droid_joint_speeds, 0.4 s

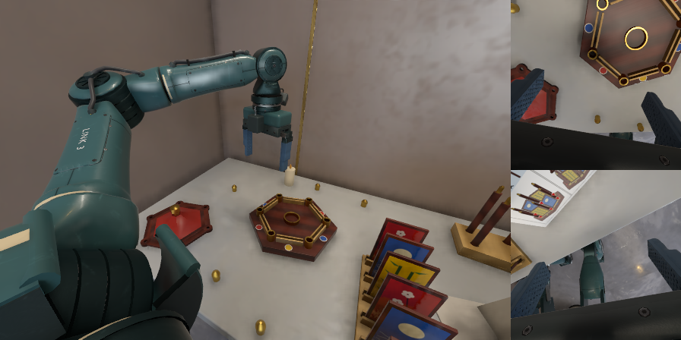R joints 116 61 -92 124 -67 100 -115, 341 -230 178, 0 0 -100, 0 -100 0, 110. L joints 138 62 -122 96 112 -100 29, 430 366 215, -1 1 -100, 0 -100 -1, 110. Torso joints 257. Base. Head 45 29. Camera 94 64 431, 62 62 -49, 71 -71 0

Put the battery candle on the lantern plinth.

[0.00, 0.00, 0.00, 0.00, 0.00, 0.00, 0.00, 0.00, -0.07, -0.12, 0.04, -0.24, 0.00, 0.00, -0.11, 0.42, 0.000, 0.000, 0.000, 0.000, 0.00, 0.00]
